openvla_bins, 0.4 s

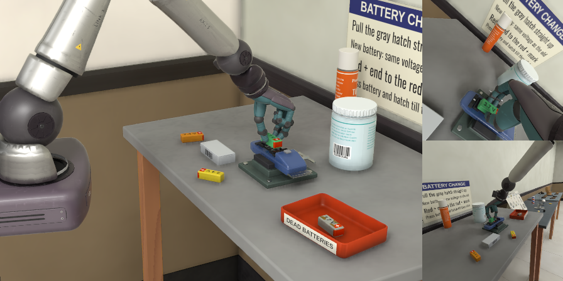R 139 -11 1598, 0 93 37, 86 -19 47, 17, tips 15 31 124, 24 63 125, 6 62 125, -10 42 56, -22 42 51. Base. Camera 1633, -1 -93 -37

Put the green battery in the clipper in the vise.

129 132 132 128 136 131 6 128 128 128 128 128 128 128 128 128 128 128 128 128 128 128 128 128 128
